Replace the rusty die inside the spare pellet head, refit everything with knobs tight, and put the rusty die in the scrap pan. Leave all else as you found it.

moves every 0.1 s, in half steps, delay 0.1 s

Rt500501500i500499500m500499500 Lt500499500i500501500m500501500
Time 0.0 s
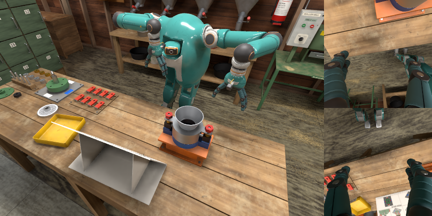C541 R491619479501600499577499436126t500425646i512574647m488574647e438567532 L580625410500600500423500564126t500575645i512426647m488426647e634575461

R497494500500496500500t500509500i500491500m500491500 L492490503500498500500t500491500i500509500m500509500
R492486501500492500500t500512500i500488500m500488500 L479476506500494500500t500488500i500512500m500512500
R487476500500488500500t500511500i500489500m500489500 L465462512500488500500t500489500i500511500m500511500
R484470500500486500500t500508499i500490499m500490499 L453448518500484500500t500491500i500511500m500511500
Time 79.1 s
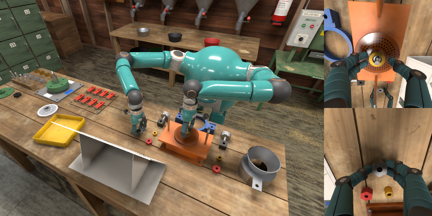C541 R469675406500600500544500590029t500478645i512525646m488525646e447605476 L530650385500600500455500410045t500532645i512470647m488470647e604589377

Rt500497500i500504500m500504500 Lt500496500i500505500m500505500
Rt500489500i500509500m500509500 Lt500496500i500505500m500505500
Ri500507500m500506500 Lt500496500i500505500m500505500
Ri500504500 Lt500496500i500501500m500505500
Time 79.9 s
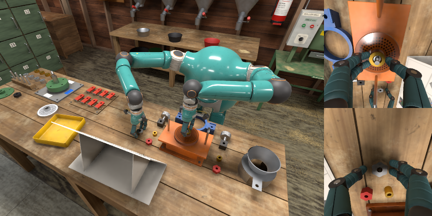C541 R469676406500600500544500590050t500466645i512533646m488533646e447605476 L530649385500600500455500410033t500525646i512475647m488476647e604589377

L500484500t500494498m500508498
L500464500t500493498
L500440500m500506498
R500498500 L501422498t500492498
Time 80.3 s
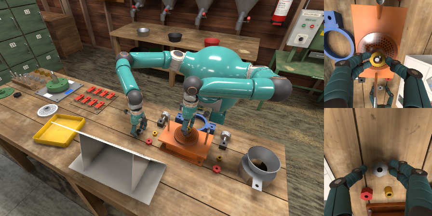C541 R469676406500600500544500590050t500466646i512533646m488533646e447605476 L530644385500600500455500410031t500525645i512477646m488478646e604587378

R500484500 L513410498
R500466500 L527408497t500491498
R503442500 L558434492
R504424498 L588466487t500490497i500507498m500507498
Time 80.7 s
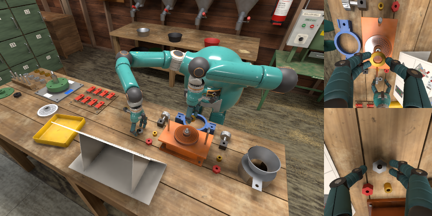C541 R469670406500600500544500590050t500466646i512533646m488533646e447604476 L534625384500600500455500411031t500525645i512477646m488478646e606580381

R517412496 L605486483t500489497i500508498
R535410496e513460491 L608492482e606498494
R556420493 L607494484e605500501
R574432490 L604492484e601506505
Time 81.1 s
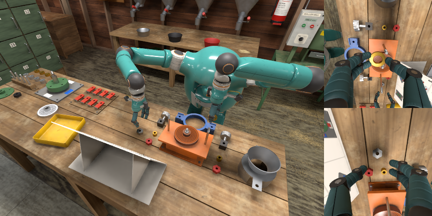C541 R473653405500600500544500590050t500466646i512533646m488533646e449597476 L554622381500600500455500410030t500525645i512477646m488478646e627578378

R590446485 L598494484e591510510
R595456479 L588494487e582510515
R596470472 L574494488
R595480463 L562494490
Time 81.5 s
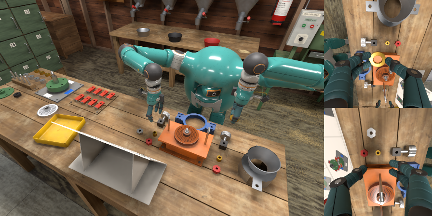C541 R494640401500600500544500590050t500466646i512533646m488533646e455590466 L578620377500600500455500410030t500525645i512477647m488478646e648580381

R596490456e555486431 L546496492
R593494454e560486433 L531498495
R593498454e565492434 L515500497
R590502454e568498437 L506500500
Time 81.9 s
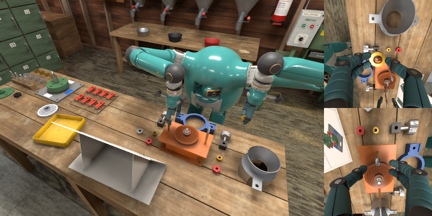C541 R515637392500600501544499590050t500466646i512533646m488533646e467587451 L587620376500600500455500410030t500525645i512477647m488478646e658581383

R572520462e555504452
R548540475e533516468
R523550488
R505552497
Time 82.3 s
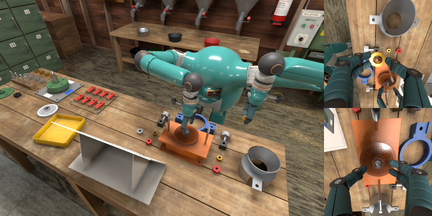C541 R529642385500600501544499590050t500466646i512533646m488533646e479588440 L588620376500600500455500411030t500525645i512477647m488478646e658582384

R500542500
R500530500
R500516500
hold
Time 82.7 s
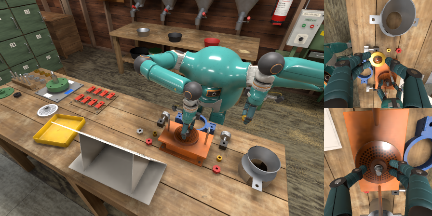C541 R530652384500600501544499590050t500466646i512533646m488533646e478594438 L587620376500600500455500411030t500525645i512477647m488478646e658582384

R499500502
hold
Rt500504500i500497501m500497501
Rt500506500i500496501m500496501
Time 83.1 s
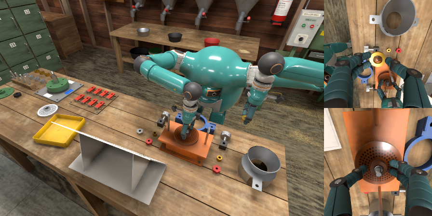C541 R530652385500600501544499590050t500466646i512533646m488533646e478594438 L587620376500600500455500411030t500525645i512477647m488478646e658582384

Ri500496500m500495500
Rt500506500i500495500m500494500
Rt500506500i500495500m500494500
Rt500506500i500495500m500495500
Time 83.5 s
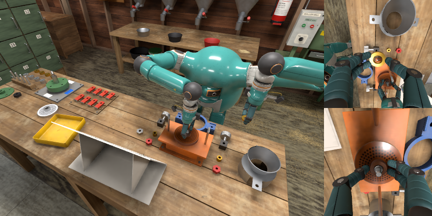C541 R530652385500600501544499590040t500472646i512529647m488529647e478594438 L587620376500600500455500411030t500525645i512477647m488478646e658582384

Rt500506500i500495500m500494500
Rt500501500i500495500m500499500
Rt500500499i500498500
Rt500512496i500493498m500491497
Rt500524490i500485495m500482494
Rt500533485i500478492m500476491
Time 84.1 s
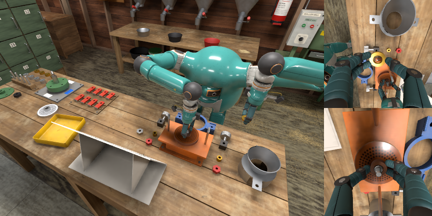C541 R530652385500600501544499590032t500475646i512524647m488524647e478594438 L587620376500600500455500411030t500525645i512477647m488478646e658582384

R500498500t500531485i500478492
R502484501t500530486m500476491
R502464501
R503436500
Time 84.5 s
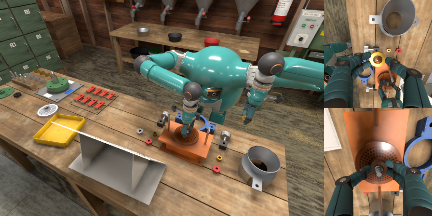C541 R530651385500600501544499590028t500478645i512523646m488524647e478594438 L587620376500600500455500411030t500525645i512477647m488478646e658582384

R503414500497500500500e512454510 L500498503
R503394500e518450510
R503384500e522454508
R493394508e517452514
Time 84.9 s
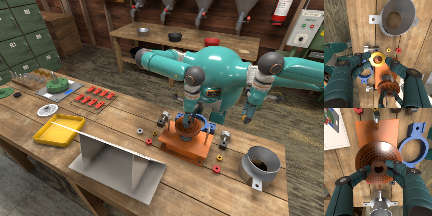C541 R530632384500600500544500590028t500478645i512523646m488524647e481586440 L587620376500600500455500411030t500525645i512477647m488478646e658581384

R481406518e502460523
R458436540e469474539
R436474561e437490557
R426494571e425500568
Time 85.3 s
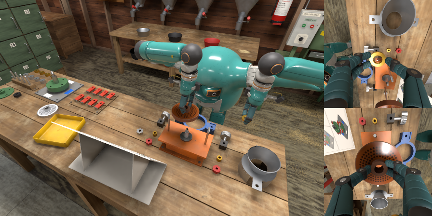C541 R524617391500600500544500590028t500478645i512523646m488524647e480578445 L587620376500600500455500410030t500525645i512477647m488478646e658582384

R427500572e428508570
R428500570e434510573
R428498570e440510578
R431498567e449510577
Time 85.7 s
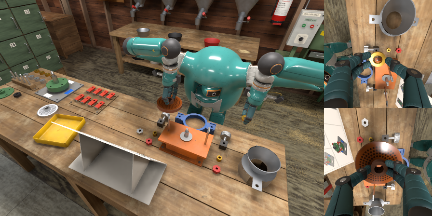C541 R509618404500600499544501590028t500478645i512523647m488524647e464580460 L587620376500600500455500411030t500525645i512477647m488478646e658582384

R438500563e458512572
R446496554e468510565
R455496546e476508556
R466496534e483504544
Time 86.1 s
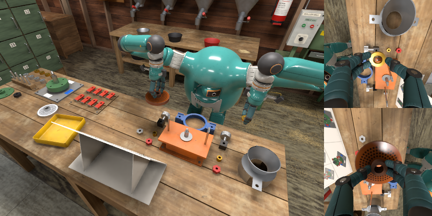C541 R493620420500600499544501590028t500478645i512523646m488524647e454583477 L587620376500600500455500411030t500525645i512477647m488478646e658582383

R475496526
R485494514
R496492505
hold
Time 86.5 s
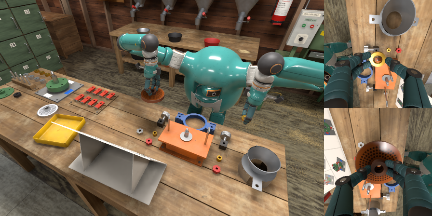C541 R488620424500600500544500590028t500478645i512523646m488524647e451584485 L587620376500600500455500410030t500525645i512477647m488478646e658582384

hold
hold
B500498501
B499495502
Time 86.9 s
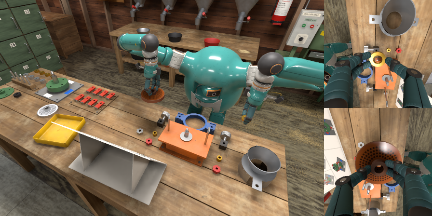C541 R488620424500600500544500590028t500478645i512523646m488524647e451584485 L587620376500600500455500410030t500525645i512477647m488478646e658582384

B498492503
B498489504
B497486506
L500500500 B496482508
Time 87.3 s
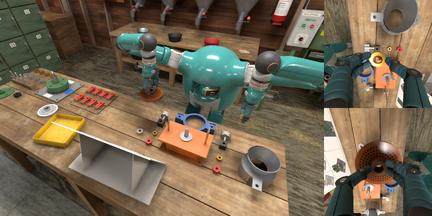C541 R486620426499600500543500590028t500478645i512523646m488524647e448584485 L585620378500600500456500410030t500525645i512477647m488478646e657582386

B496479509
B496476510
Rt500529487i500477491 B495474511
B495472512
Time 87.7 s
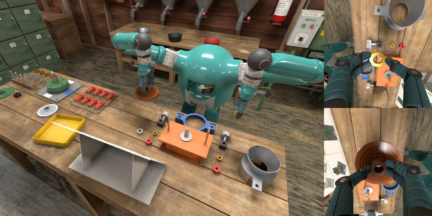C541 R481620428499600500541500591028t500478645i512523646m488524647e441584487 L581620383500600500459500409030t500525645i512477647m488478646e652582394

B494470513
B494468513
B494466514
Lt500489496m500506499 B494464515
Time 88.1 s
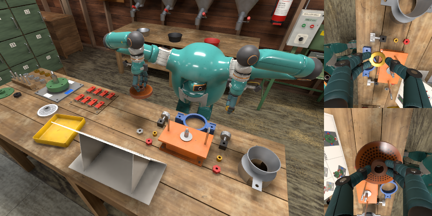C541 R473620432499600500537500593028t500478645i512523646m488524647e431584490 L575620391500600500462500407030t500525645i512477647m488478646e645582405

B493463516
B493463516
B493462516
Lm500508498 B493462516
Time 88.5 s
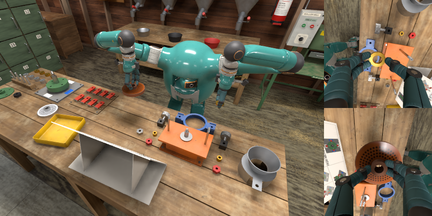C541 R461620438500600500532500595028t500478645i512523646m488524647e418584492 L565620402500600500467500405030t500524645i512476647m488477647e636582417

R500492500501500498500 B493461516
B493462515
B493463516
B493464516
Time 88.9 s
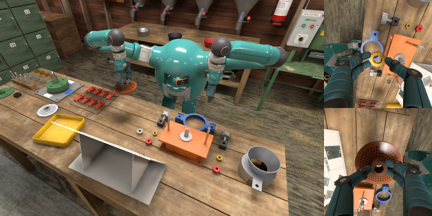C541 R450620442500600500527500596028t500478645i512523646m488524647e404584494 L556620412500600500472500404030t500524645i512476647m488477647e626582430

B494466515
B494467513
B494468513
B495470513
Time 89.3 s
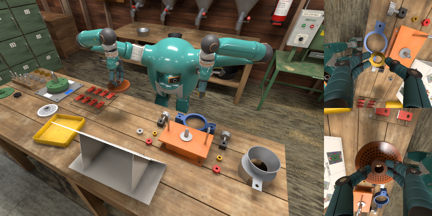C541 R440620445500600500523500597028t500478645i512523646m488524647e392584495 L547620419500600500476500403030t500524645i512476647m488477647e616582442

B495473512
B495476510
B496479509
B496481508
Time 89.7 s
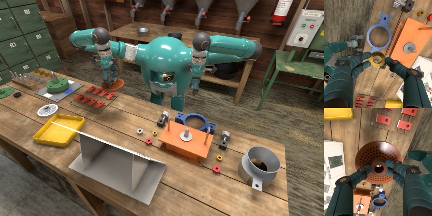C541 R433620447500600500520500598028t500478645i512523646m488524647e382584495 L541620425500600500480500402030t500524645i512476647m488477647e608582450

B497484507
B498487505
B498491504
B499494502
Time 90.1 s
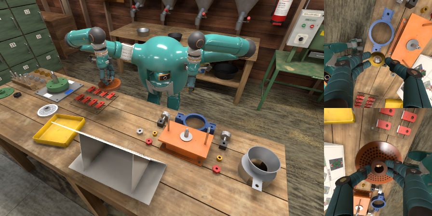C541 R428620448500600500518500598028t500478645i512523646m488524647e376584496 L537620428500600500482500402030t500524645i512476647m488477647e603582455

hold
hold
hold
hold
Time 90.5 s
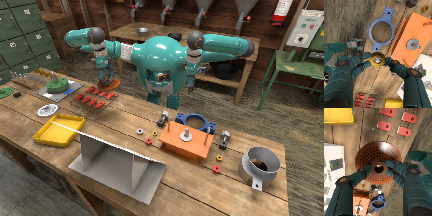C541 R427620448500600500517500598028t500478645i512523646m488524647e375584496 L536620429500600500482500402030t500524645i512476647m488477647e602582456

hold
hold
hold
R485492493500506500500
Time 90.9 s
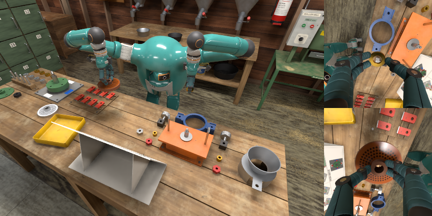C541 R427620448500600500517500598028t500478645i512523646m488524647e375584496 L536620429500600500482500402030t500524645i512476647m488477647e602582456

R466492481500514500500
R445492471500522500500
R434492464500526500500
R422492456499530502500
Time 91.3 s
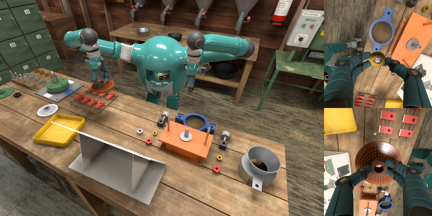C541 R418620443500600500529499596028t500478645i512523646m488524647e373585497 L536620429500600500482500402030t500524645i512476647m488477647e602582456

R414492452499534502500
R408492450500536500500e500504497
R408492450500536500500e505500491
R410492451499536502500e509498487
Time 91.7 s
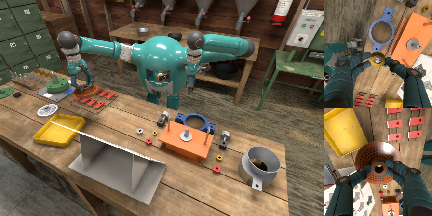C541 R399620432501600501553499585028t500478645i512523646m488524647e372587497 L536620429500600500482500402030t500524645i512476647m488477647e602582456

R411492450499536502500
R413492448499536502500
R411496450499538502500
R417510452499542502500
